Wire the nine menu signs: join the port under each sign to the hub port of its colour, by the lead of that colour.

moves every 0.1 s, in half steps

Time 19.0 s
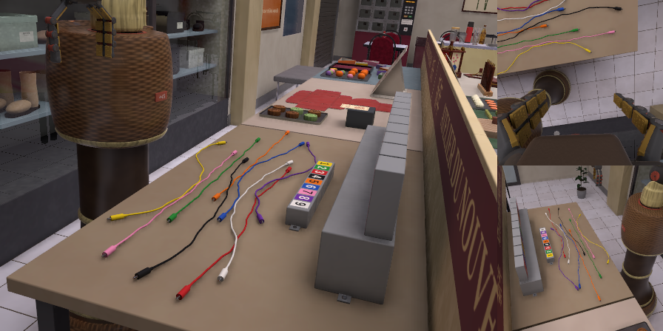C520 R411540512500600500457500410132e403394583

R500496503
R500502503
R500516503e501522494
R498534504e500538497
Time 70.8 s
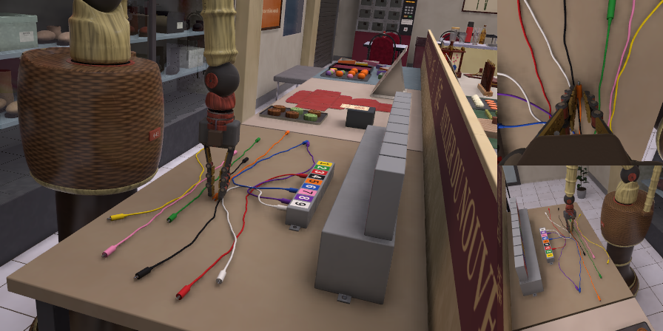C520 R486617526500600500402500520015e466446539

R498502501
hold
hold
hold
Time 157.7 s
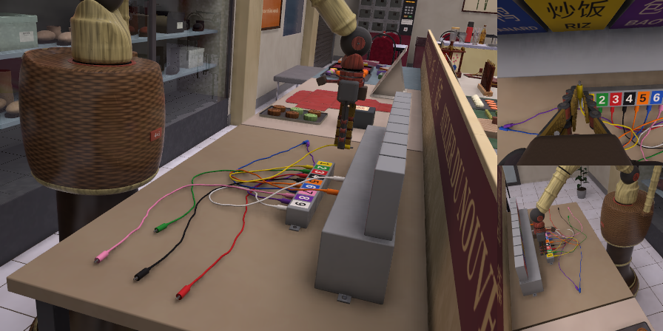C520 R571595575500600500468500405010e493454579

hold
hold
R502496496500498500500
R508496494
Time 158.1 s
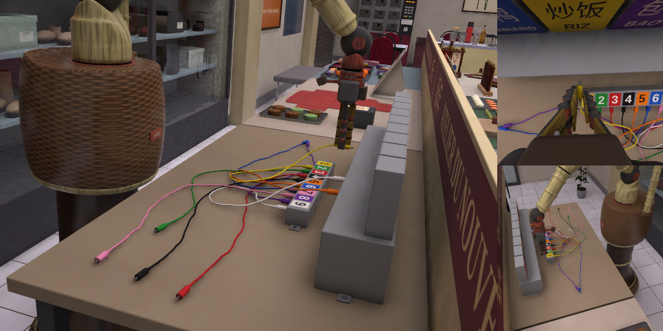C520 R572595575500600500469500405010e493455579

R511496492
R511496495
R511496495
R511494495
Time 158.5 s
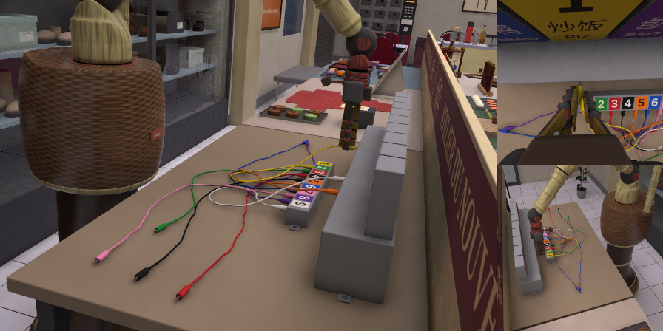C520 R575595574500600500469500405010e494456579

R510494493
R513494493
R519492492
R525490490
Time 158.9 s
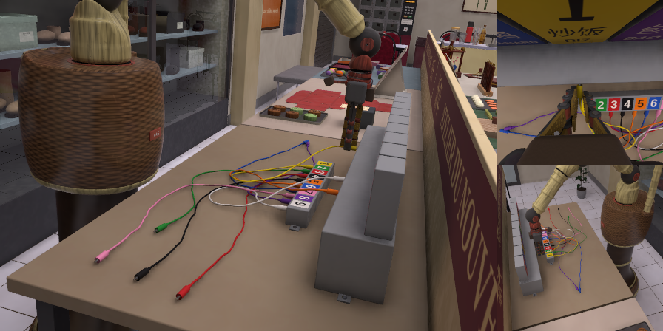C520 R576595574498600500469499405010e496459578

R531488488
R535486487
hold
R527486490
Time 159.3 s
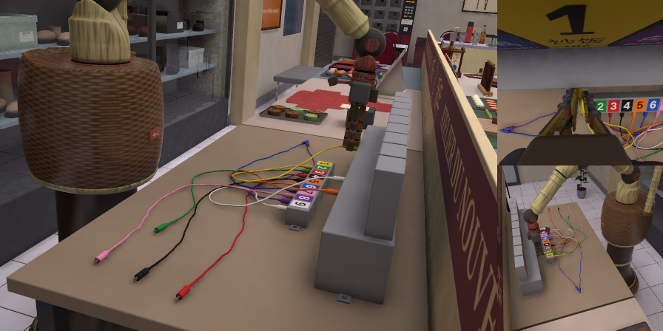C520 R577595573496600501469499405010e497462577

R515488494
R503492498
R494492499
R488492501
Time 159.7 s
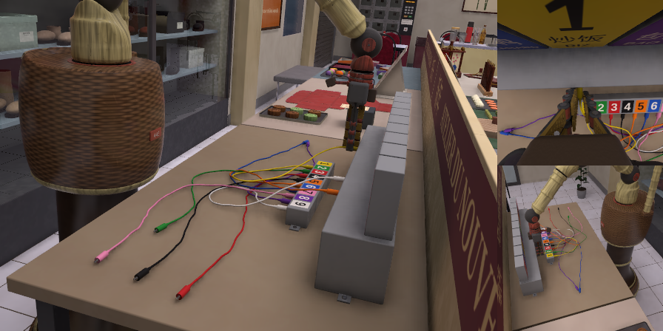C520 R577596573499600500469500405010e496459578

R488492501
hold
hold
R493492500
hold
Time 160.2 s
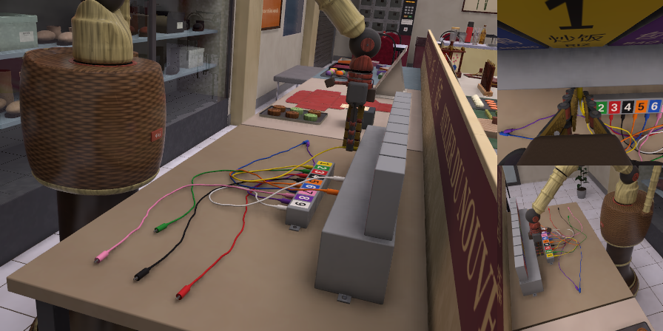C520 R577596573500600500469500405010e495458578

hold
hold
R493492500500500500516
hold
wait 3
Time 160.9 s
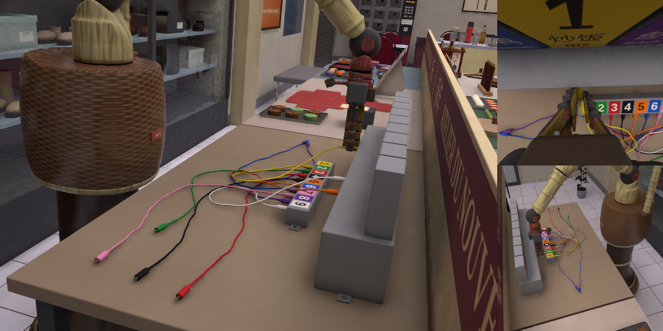C520 R577595573500600500469500405012e495457578

hold
hold
hold
R499498498
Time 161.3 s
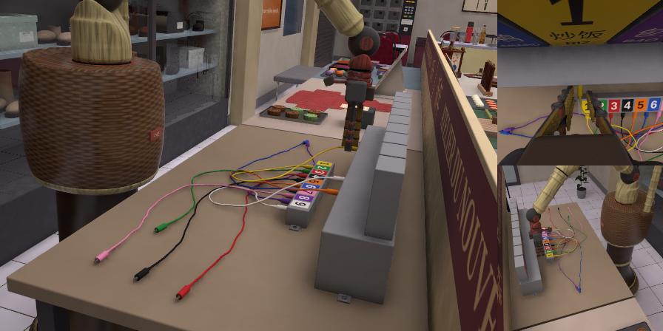C520 R576595573500600500469500405026e495458578

R493490500
R488476501
R485456503
R479444498500504500500
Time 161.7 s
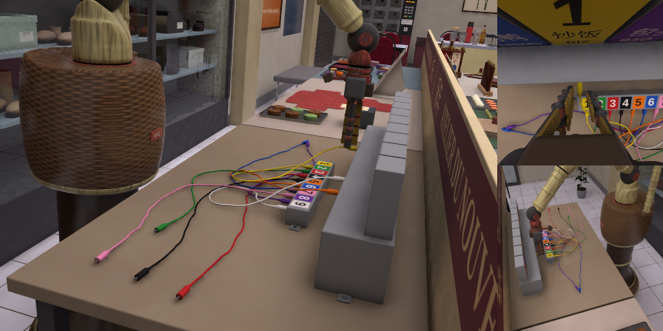C520 R575591574500600500469500405026e493454579

R462442485500512500500
R444454466500522500500
R426476442501532502500
R412494425501540502500
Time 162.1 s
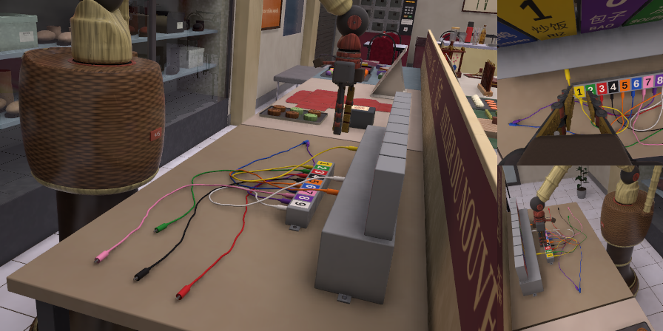C520 R564582567500600500455500411026e485443575

R402502415501548502500
R398500413500552500500
R394502411500552500500
R393502412498550501500
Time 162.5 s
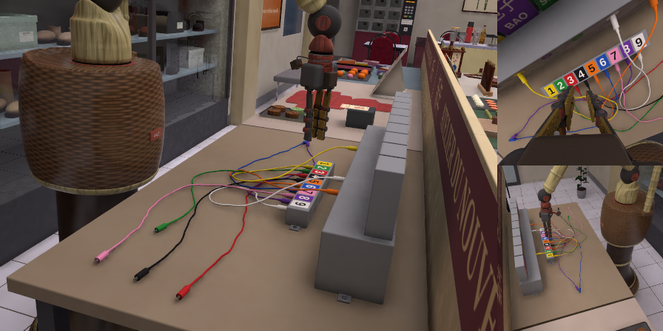C520 R543583549501600501426501433026e474435565

R394502411500550503500
R394502411500552503500
R394506411498550501500
R396508410498548501500
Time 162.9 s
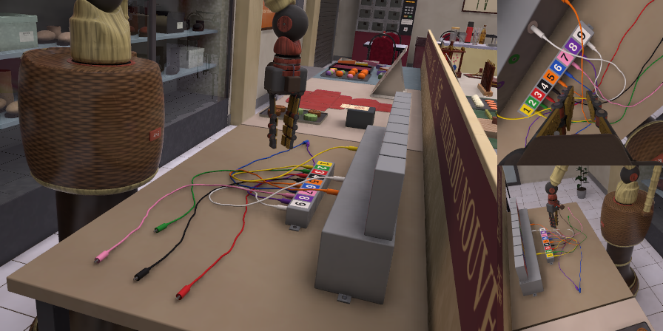C520 R521585531501600500406501465026e464430555

R396512410498548501500
R397516412498546501500
R395522413500544503500
R397524412500542503500
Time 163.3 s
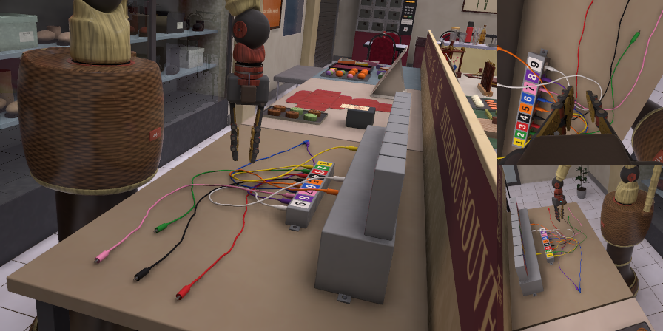C520 R499588512501600501400501498026e454429543

R397528412498542501500
R398528413498540501500
R398528416498540501500
R402530418497538502500
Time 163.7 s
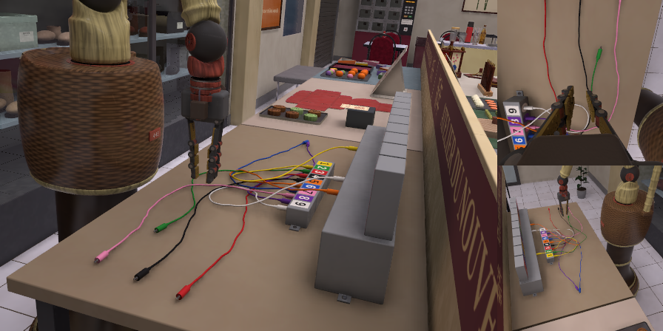C520 R477595494501600501404501528026e445432530

R412536425497534502500
R431544441498528501500
R458552466498518501500
R481550484
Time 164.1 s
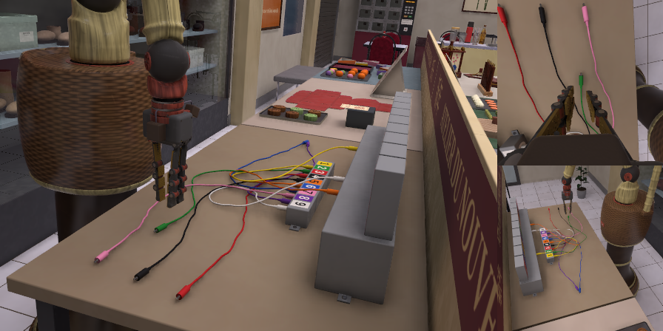C520 R462604481501600501412500548026e439440518

R495532496
R500514500498500501500
hold
hold
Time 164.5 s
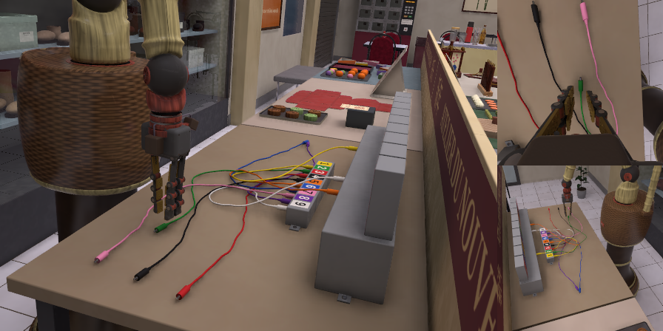C520 R462609481500600501413500548026e440444516

hold
hold
hold
R500496503
R499496506
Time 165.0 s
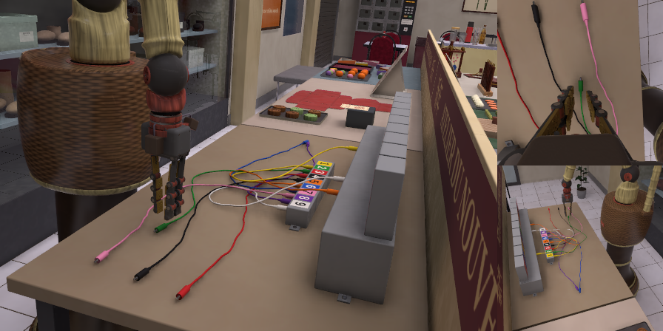C520 R462609481500600500412500548026e440444516

hold
hold
hold
R498504501500500500493
R497512500500502500500
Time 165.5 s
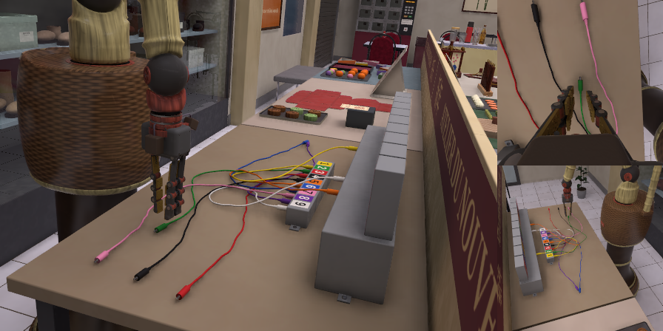C520 R462610481500600500412500548026e440444516

R496526501
R496536501499502498500
R497532502
R498518501
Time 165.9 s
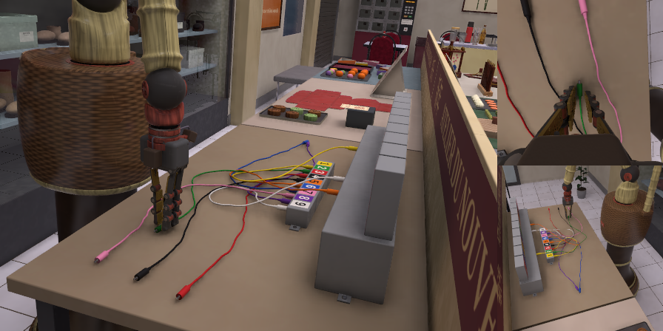C520 R461617481500600501413500549019e441449512

hold
hold
R500496503498502501481
hold
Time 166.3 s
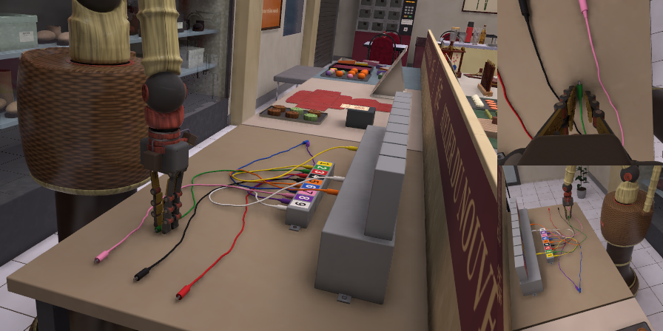C520 R461618481500600500413500550019e442450512

R500498503500500500500
R498498501
hold
hold
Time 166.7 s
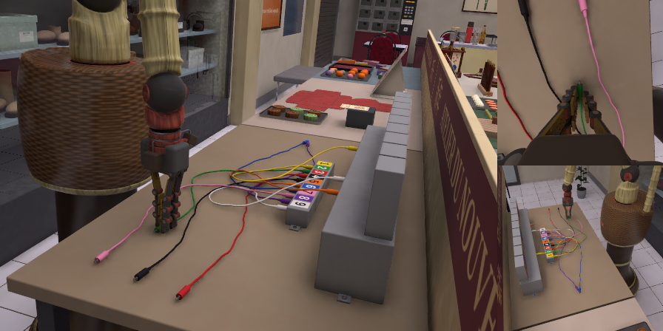C520 R461618481500600500413500550011e442450512

hold
hold
hold
hold
R501494504
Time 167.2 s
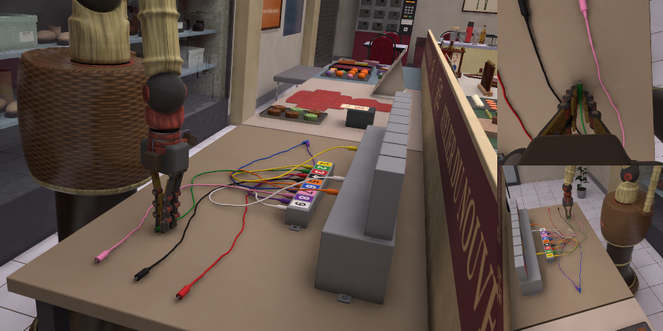C520 R461618481500600500413500550010e442450512

R505488506500498500500
R514470512500494500500
R524450520500492500500
R538426529500488500500
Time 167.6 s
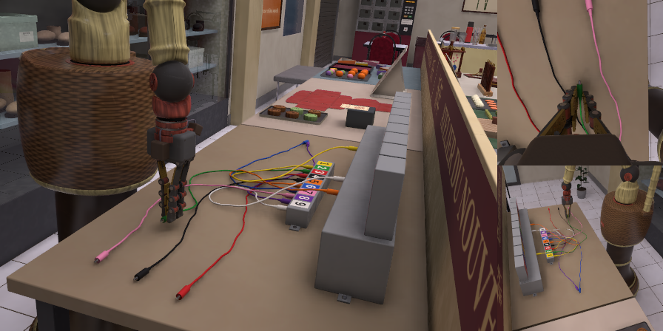C520 R465611483500600500411500546010e443446516

R550408535500482500500
R560398543500478500500
R571400550503472500500
R583416556503460500500
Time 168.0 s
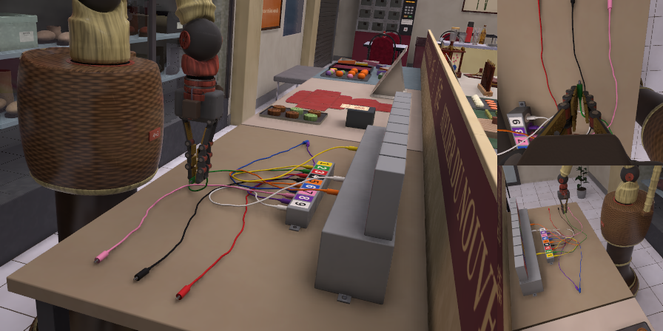C520 R479591492500600499404500529010e444431530

R592440562503448500500
R597468566502440499500
R599486569502436499500
R599496569502432499500
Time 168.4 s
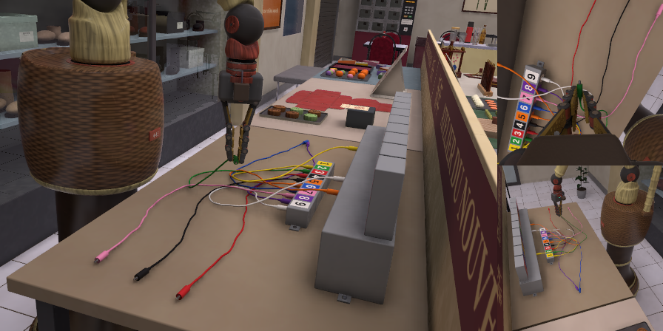C520 R500585506499600499401499485010e452428541

R598498568502432499500
R596498569502432499500
R598498568502432499500
R598498568500432497500
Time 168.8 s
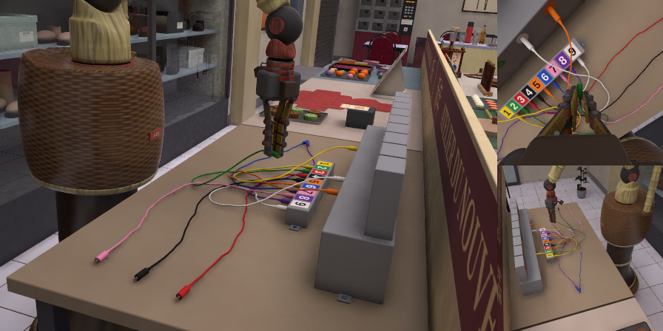C520 R521585520499600499420499440010e463431549

R598498568502432499500
R597498566502434499500
R596502562502436499500
R596518544500448497500
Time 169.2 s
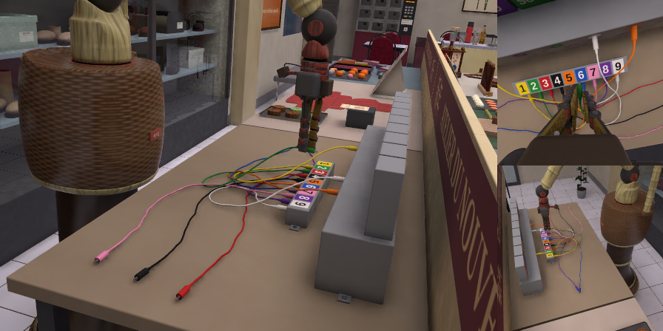C520 R542586533499600499456499410010e474437556

R592532525500462497500
R574542503502478499500
R553538491
R527524490500498497500
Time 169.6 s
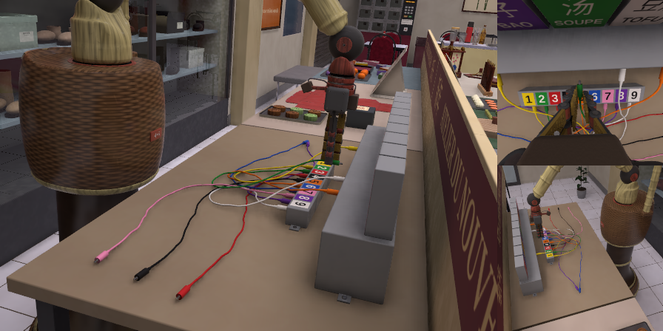C520 R557594534499600500469499405010e485449557

R510510493
hold
hold
hold
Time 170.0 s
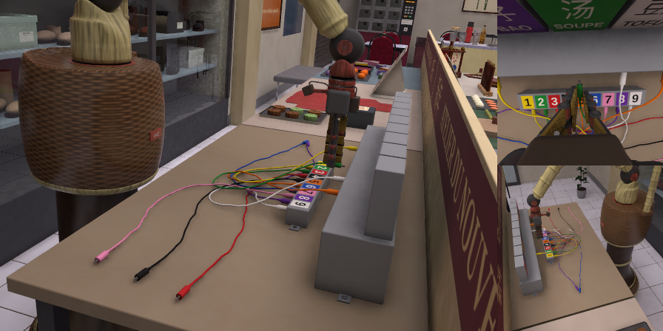C520 R557595534500600500469500405010e486451556

hold
R499498498
hold
R496496498
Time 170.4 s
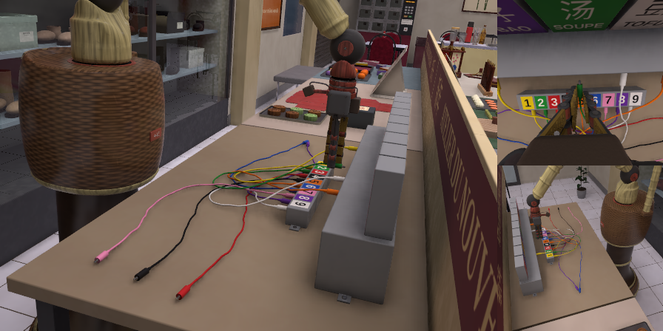C520 R558595534500600500469500405010e486451556

R496496495
R496496495
hold
R497496500
hold
R499496498
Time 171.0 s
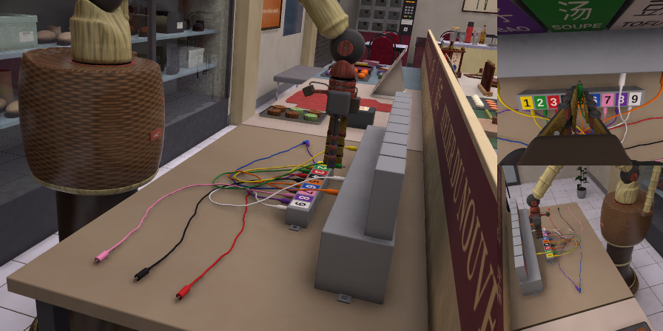C520 R557595533500600500469500405010e486451556

R503496498
R506496495
R511496495
R511496495
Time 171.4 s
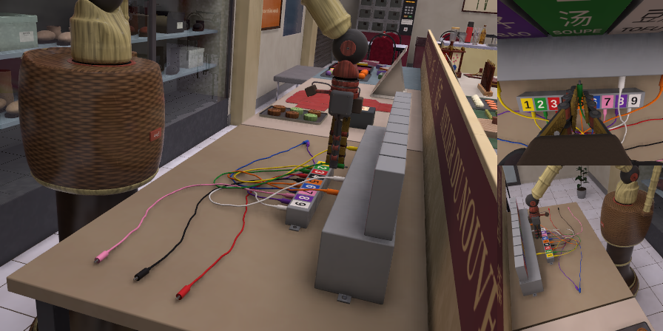C520 R559595533500600500469500405010e487452556

R511498495
R511496495
R511494495
R517492493500500497500
